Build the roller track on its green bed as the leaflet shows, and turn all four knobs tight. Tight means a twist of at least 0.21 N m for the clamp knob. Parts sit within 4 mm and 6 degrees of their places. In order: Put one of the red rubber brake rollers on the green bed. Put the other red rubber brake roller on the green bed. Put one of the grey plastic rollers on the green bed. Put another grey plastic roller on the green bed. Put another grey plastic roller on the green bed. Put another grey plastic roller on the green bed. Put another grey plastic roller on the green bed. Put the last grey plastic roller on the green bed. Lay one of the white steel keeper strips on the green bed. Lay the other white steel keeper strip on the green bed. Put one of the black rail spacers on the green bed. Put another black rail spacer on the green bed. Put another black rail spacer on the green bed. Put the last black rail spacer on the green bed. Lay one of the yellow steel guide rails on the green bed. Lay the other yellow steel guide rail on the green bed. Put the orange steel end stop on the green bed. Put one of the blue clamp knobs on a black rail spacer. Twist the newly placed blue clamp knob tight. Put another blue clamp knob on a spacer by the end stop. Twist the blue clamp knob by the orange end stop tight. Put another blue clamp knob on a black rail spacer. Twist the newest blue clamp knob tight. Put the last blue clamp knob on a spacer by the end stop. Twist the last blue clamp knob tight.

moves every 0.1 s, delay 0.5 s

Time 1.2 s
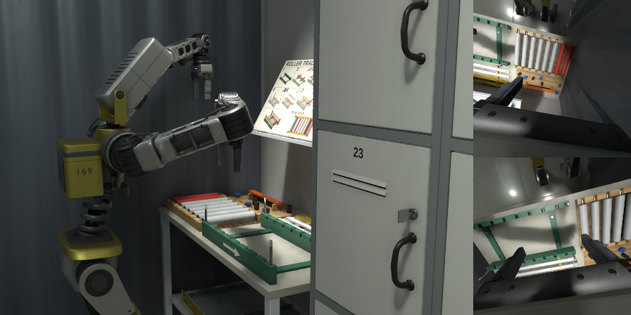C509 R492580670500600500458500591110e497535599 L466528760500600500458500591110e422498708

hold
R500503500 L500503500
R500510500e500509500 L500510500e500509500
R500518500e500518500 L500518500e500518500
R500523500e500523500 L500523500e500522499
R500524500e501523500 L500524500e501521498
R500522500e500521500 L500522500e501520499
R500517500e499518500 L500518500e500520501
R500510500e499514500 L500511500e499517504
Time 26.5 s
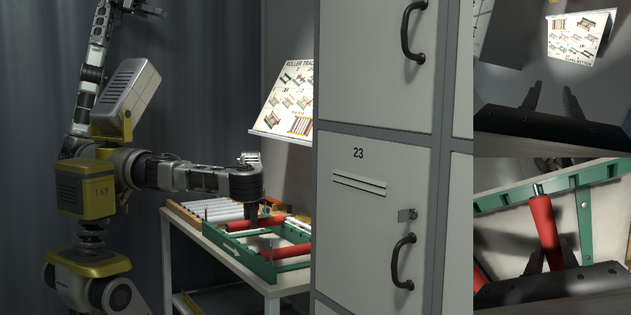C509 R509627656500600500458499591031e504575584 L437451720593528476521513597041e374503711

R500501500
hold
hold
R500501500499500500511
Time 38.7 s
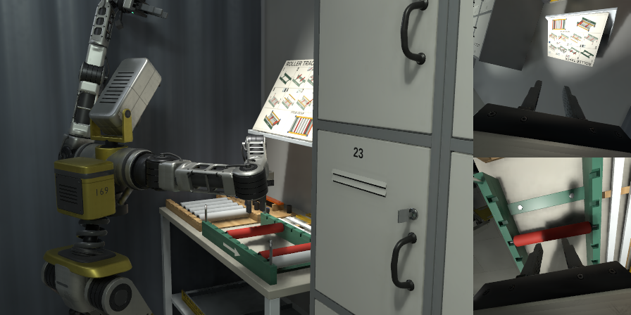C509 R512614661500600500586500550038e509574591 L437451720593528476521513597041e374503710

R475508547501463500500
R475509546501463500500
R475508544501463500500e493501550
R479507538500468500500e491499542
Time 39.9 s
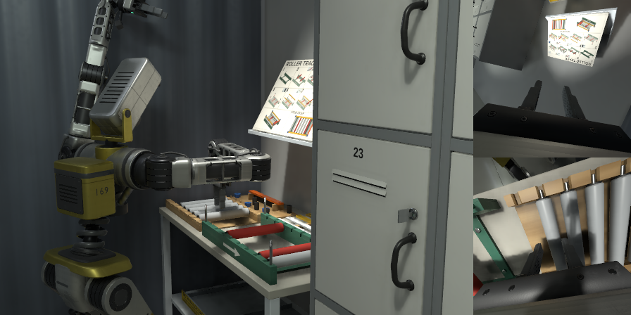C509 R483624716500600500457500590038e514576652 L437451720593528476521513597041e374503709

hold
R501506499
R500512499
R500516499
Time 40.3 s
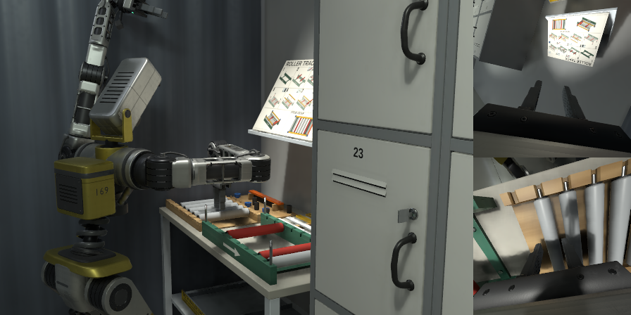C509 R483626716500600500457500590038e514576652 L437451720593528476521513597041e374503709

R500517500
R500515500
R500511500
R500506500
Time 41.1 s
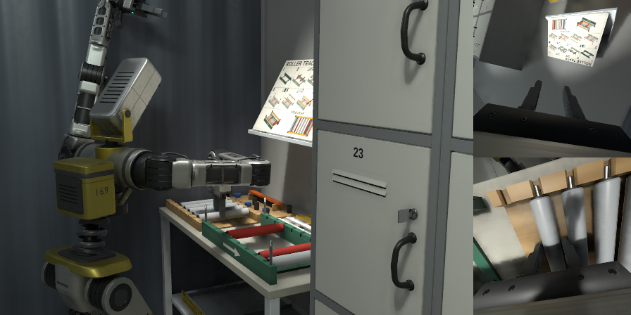C509 R483635716500600500458500591038e514580651 L437451720593528476521513597041e374503709

hold
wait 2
R500494500
R501484499
R503472494
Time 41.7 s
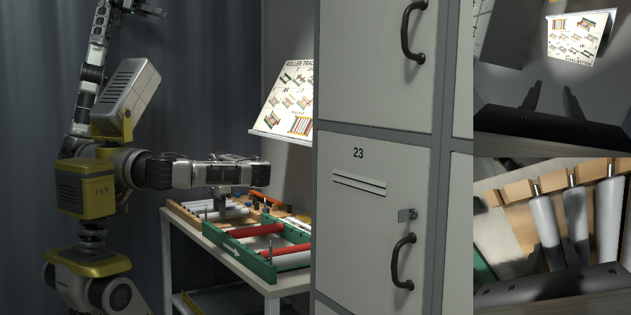C509 R483635716500600500458500591031e514581651 L437451720593528476521513597041e374503709

R506462486
R510459478
R514462471
R516467464
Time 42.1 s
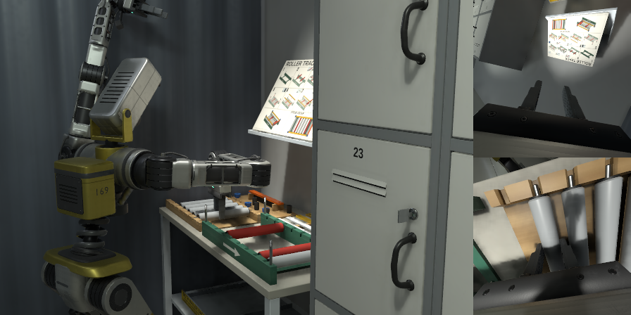C509 R483632716500600500458500591031e514579651 L437451720593528476521513597041e374503709

R518471460
R520478457
R522487455
R522495454
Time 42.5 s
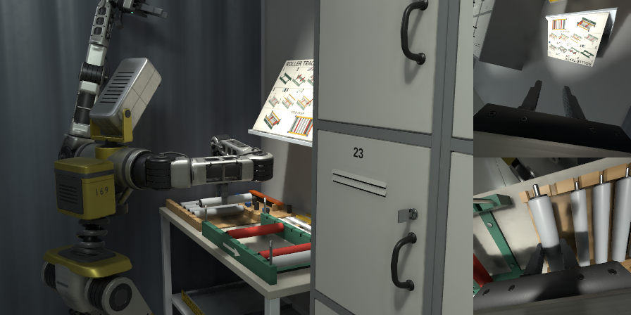C509 R487616707500600501458500591031e517572642 L437451720593528476522513597041e374503709

R522501453
R522506453
R522510454
R522512454
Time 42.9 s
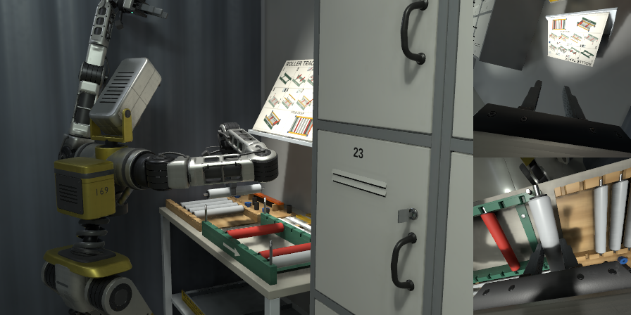C509 R494606691500600501458499591031e518570628 L437451720593528476522513597041e374503709

R521512454
R521512454
R521513455
R522514455e469503465
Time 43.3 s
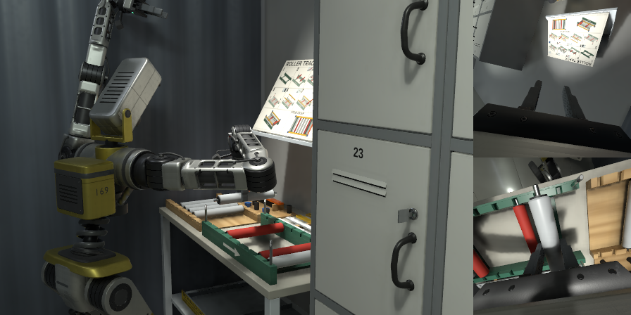C509 R505608668500600501458499591031e512573598 L437451720593528476522513597041e374503709

R522514454e469504470 Le499501503
R521513455e470502474
R520513456e473500479
R517512463
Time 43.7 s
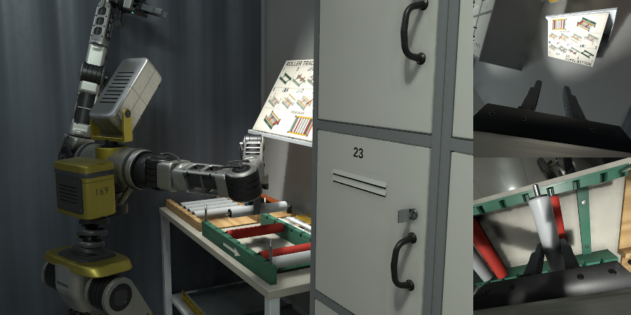C509 R514614647500600500458499591031e499573578 L437451720593528476522513597041e374503709

R513509472
R508506483
R503504493
R501503499
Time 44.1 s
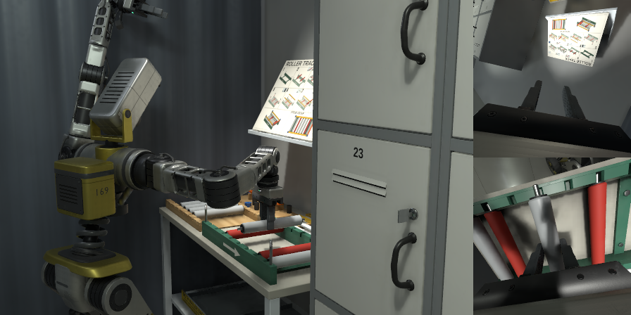C509 R523621627500600501458499591031e486574566 L437451720593528476521513597041e374503710

R500502501
R500501501
hold
hold
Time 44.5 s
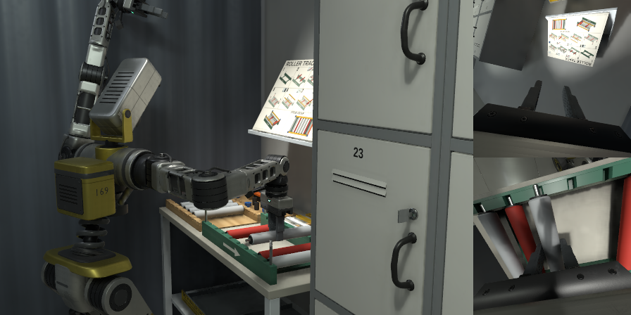C509 R527624619500600500458500591031e481574563 L437451720593528476521513597041e374503710

R499504500
R499509500
R499512500
R500513500
R500511500
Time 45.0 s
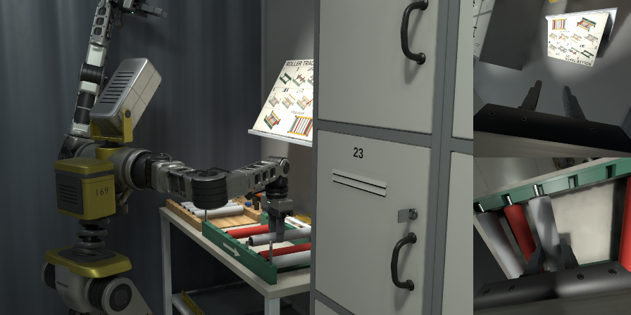C509 R527625619500600500458500591031e481574563 L437451720593528476521513597041e374503710

R500508500
R500505500
hold
hold
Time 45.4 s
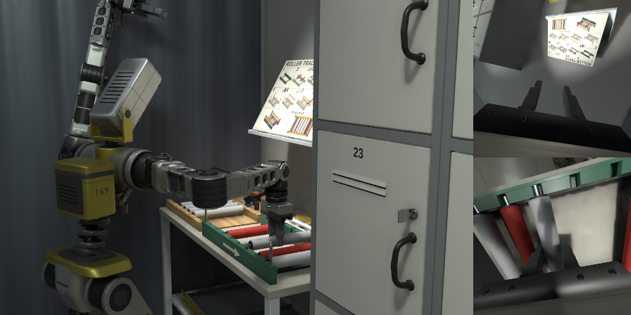C509 R527629619500600500458500591031e481574563 L437451720593528476521513597041e374503710

hold
R500501500500500500511
hold
hold
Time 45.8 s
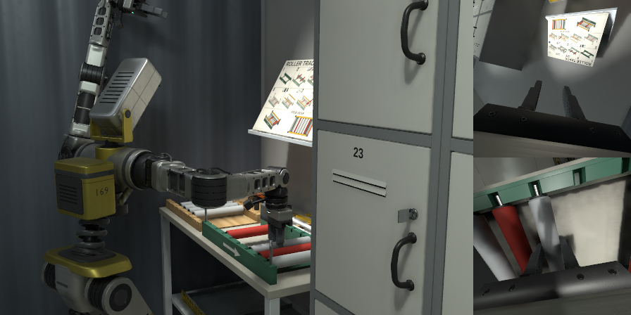C509 R527632619500600500458500591031e481573563 L437451720593528476521513597041e374503710

hold
R500494501
R500483500
R499473502500500500496e502504501
R497465505e505505503
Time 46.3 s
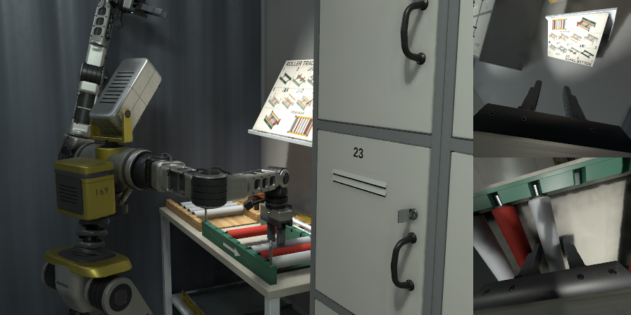C509 R527632619500600500458500591042e481573563 L437451720593528476521513597041e374503710

R493464515
R488468528
R483477538
R480489544
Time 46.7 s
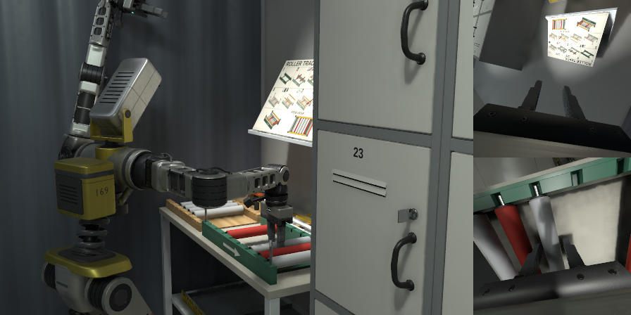C509 R527627619500600500458500591042e481574563 L437451720593528476521513597041e374503710

R478498547
R478503548
R478505547
R478505547
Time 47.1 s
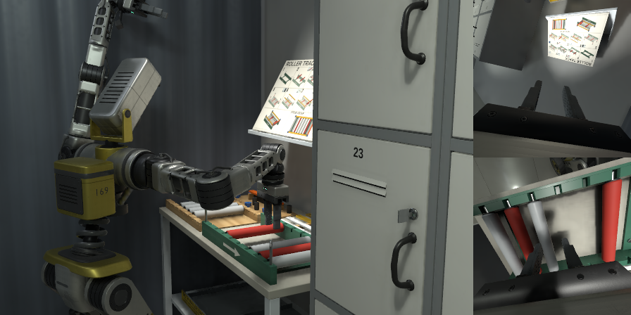C509 R523613628500600500458500591038e489574568 L437451720593528476521513597041e374503710

R478505547
R478506547
R478507547e521499549
R478507547e517498551 Le500500501
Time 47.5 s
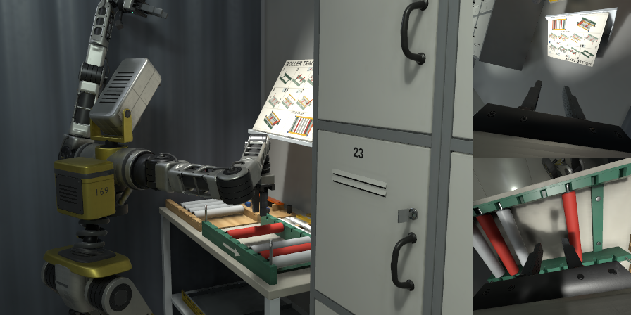C509 R514612649500600500458500591038e502574582 L437451720593528476521513597041e374503710

R478506547e513500553
R478507547e509502554
R479508547e504502553
R478508547
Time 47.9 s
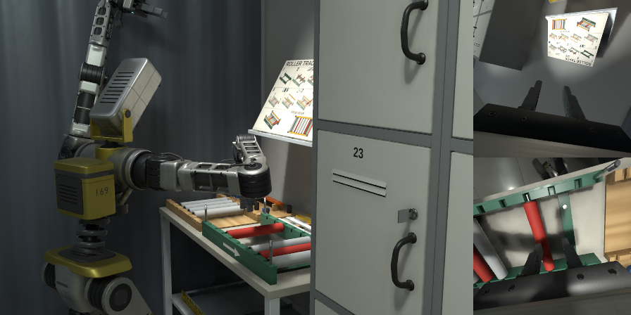C509 R504615669500600500458500591038e514574603 L437451720593528476521513597041e374503710

R478508547
R478508547
R479508546
R479509544
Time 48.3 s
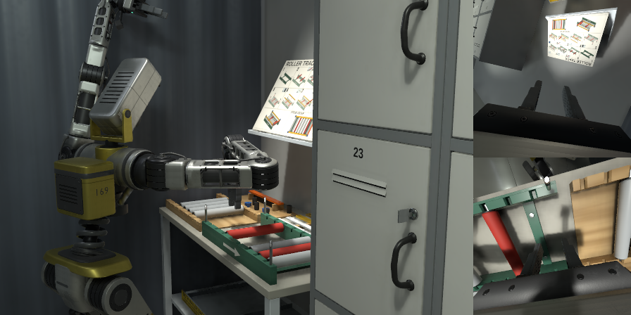C509 R496617688500600499458501591038e518574621 L437451720593528476521513597041e374503710

R482508538
R487505529
R493504518
R497504507
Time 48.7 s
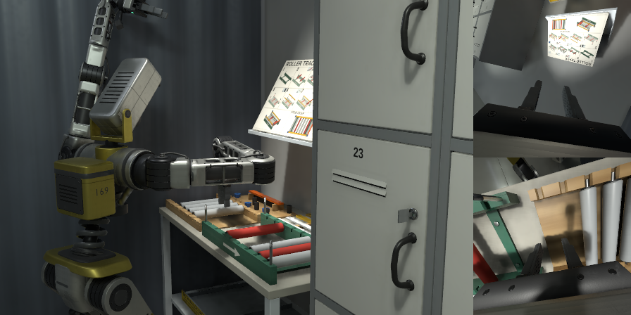C509 R486621709500600499458501591038e516576644 L437451720593528476521513597041e374503710

R500504501
R500503499
R500502500
hold
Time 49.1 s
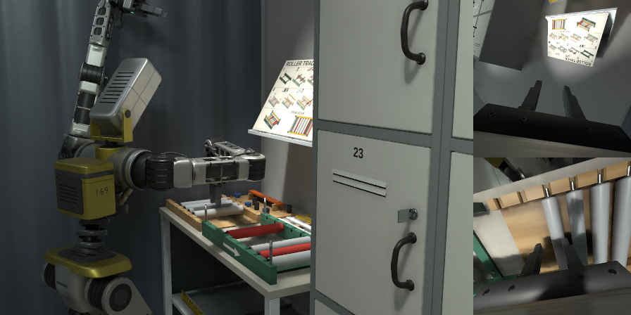C509 R478624726500600500458500591038e509577663 L437451720593528476521513597041e374503710

hold
hold
R500506499
R501512499
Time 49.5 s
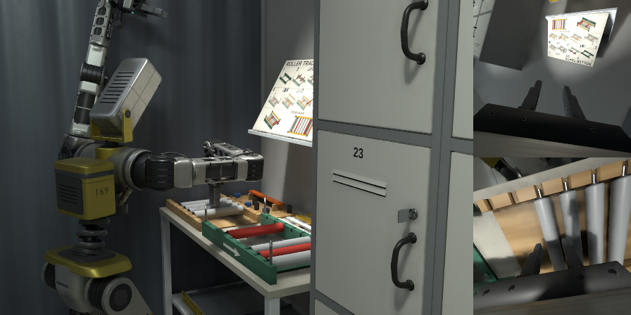C509 R478626727500600500458500591038e509578663 L437451720593528476521513597041e374503710

R501516499
R500517500
R500515500
R500511500
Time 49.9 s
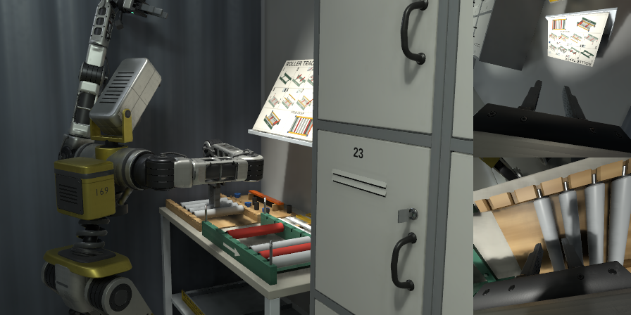C509 R478627727500600500458500591038e509578663 L437451720593528476521513597041e374503710

hold
R500501500
hold
hold
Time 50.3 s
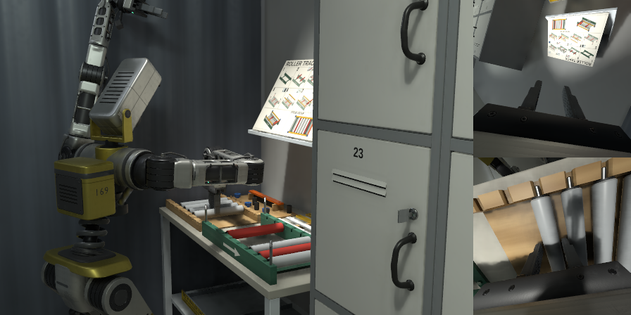C509 R478633727500600500458500591038e509581662 L437451720593528476521513597041e374503710

R500500500500500500462
hold
R500500500
hold
R500495500
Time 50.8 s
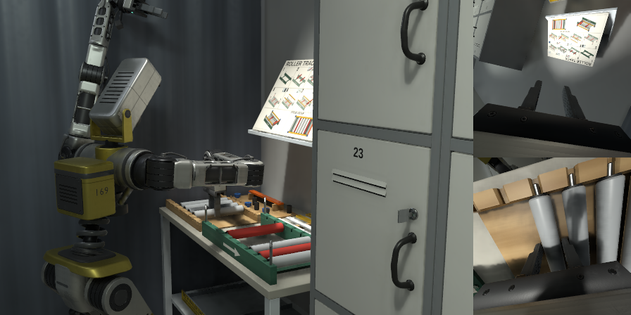C509 R478635727500600500458500591038e509582662 L437451720593528476521513597041e374503710

R500486500
R503476495
R507469486
R511466477
R515467468
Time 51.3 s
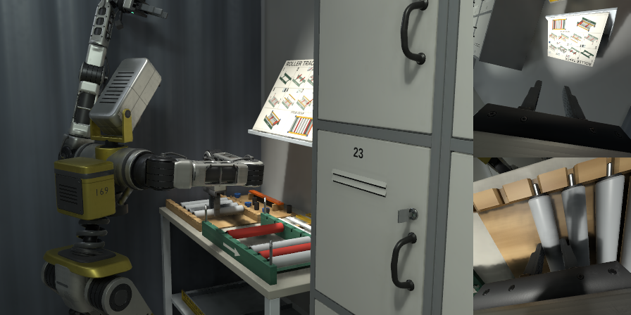C509 R478635727500600500458500591031e509582662 L437451720593528476521513597041e374503710

R517470463
R518474460
R520478458e510489456
R521480456
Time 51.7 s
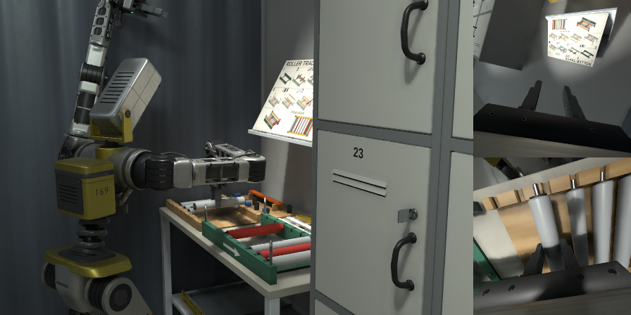C509 R481622721500600500458500591031e512576657 L437451720593528476522513597041e374503710

R521485455
R521491455
R522498454
R522504454
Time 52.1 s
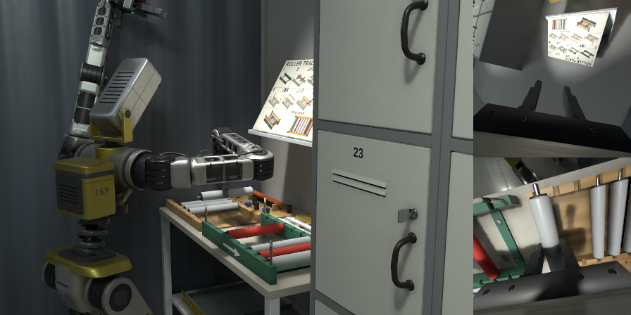C509 R488610704500600501458499591031e517571639 L437451720593528476522513597041e374503710

R522508454
R521510455
R521513455
R521514455
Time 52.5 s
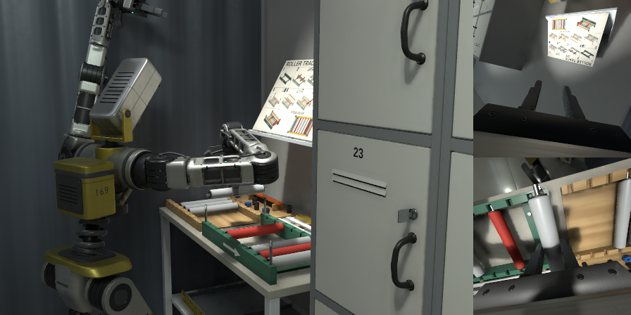C509 R498606684500600500458500591031e517571617 L437451720593528476522513597041e374503710

R521515455
R521516456
R520516457
R519515458500500500500e471500470
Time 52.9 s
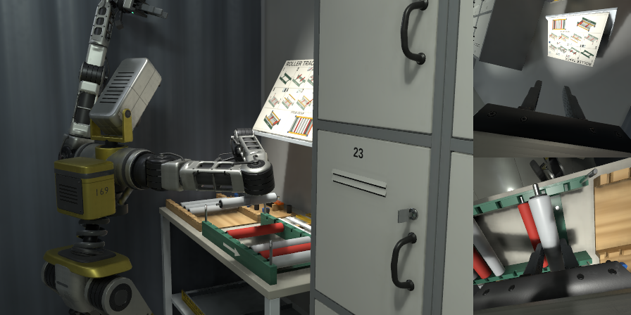C509 R507611664500600500458500591031e510574594 L437451720593528476522513597041e374503710

R516513464e476502478
R513510474
R508508484
R503505493
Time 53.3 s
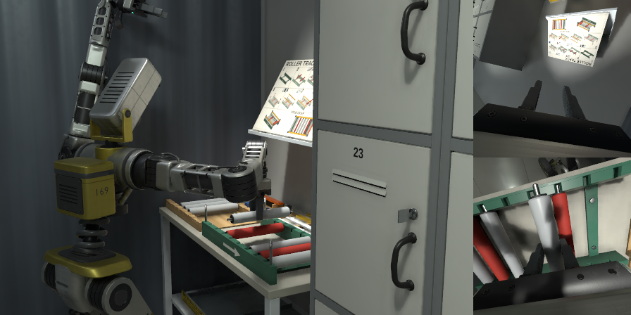C509 R515617647500600500458500591031e500573579 L437451720593528476522513597041e374503710

R501503499
R500502501
hold
R499500500
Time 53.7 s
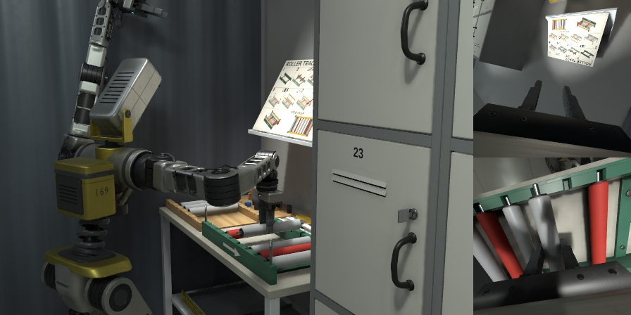C509 R521623632499600500457499590031e488573568 L437451720593528476521513597041e374503711

hold
R500500500
hold
R500502500
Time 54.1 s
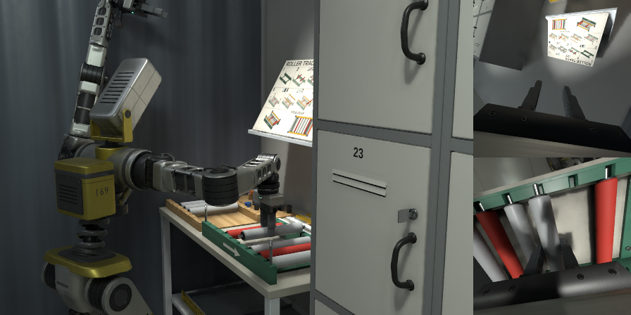C509 R522624631500600500457500591031e488573568 L437451720593528476521513597041e374503711

R499506500
R499510500
R499513500
R500513500
R500510500
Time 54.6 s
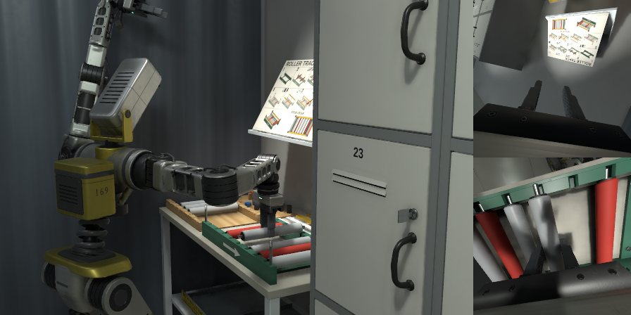C509 R521625631500600500457500591031e488573568 L437451720593528476521513597041e374503711

R500506500
R500502500
hold
hold
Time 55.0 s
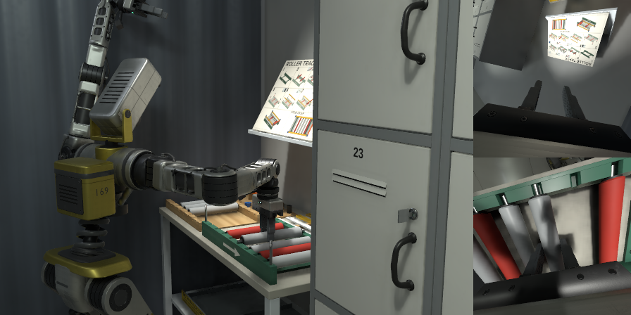C509 R521630631499600500457500591031e488573568 L437451720593528476521513597041e374503711

R500500500500500500511
hold
hold
hold
R500495500
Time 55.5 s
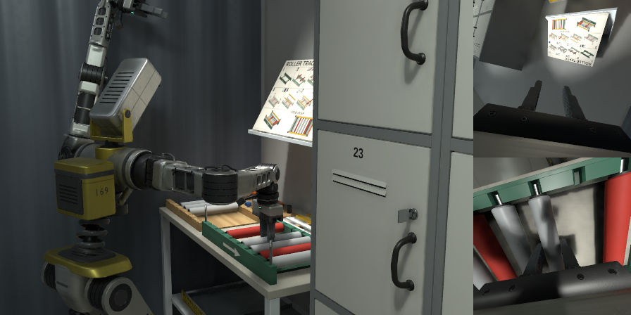C509 R521632632500600500457500591031e488572568 L437451720593528476521513597041e374503711

R500485500
R499473502500500500496
R497465505
R493464514
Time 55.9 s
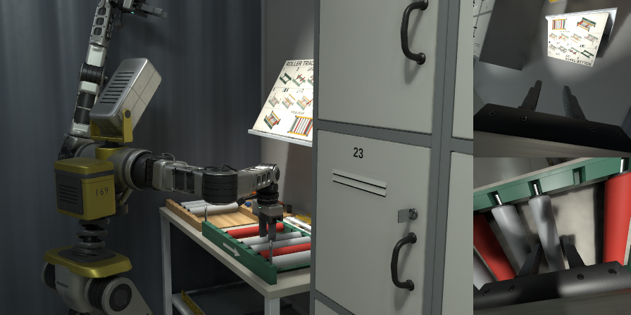C509 R521632631500600500457500591042e488572568 L437451720593528476521513597041e374503711

R488467526
R483476537
R480487544
R478496546
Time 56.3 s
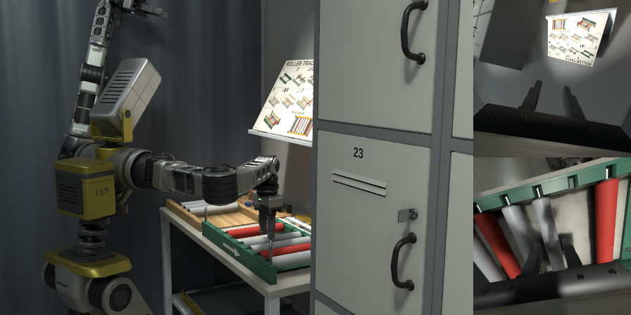C509 R521621633500600500458500591038e488573568 L437451720593528476521513597041e374503711

R478502547
R478505546e527501545
R478506546e523499547 Le500499498
R479507546
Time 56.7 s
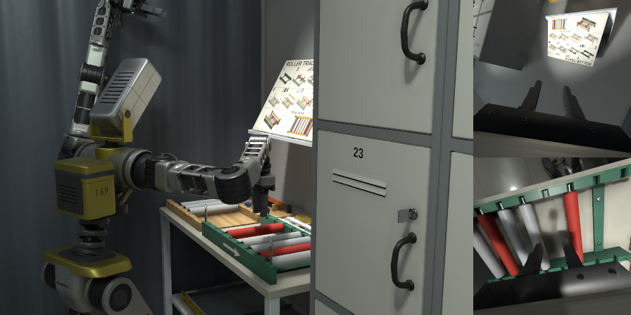C509 R514611647500600500457500591038e500573579 L437451720593528476521513597041e374503711

R478507547
R478508547
R479508546
R478508546
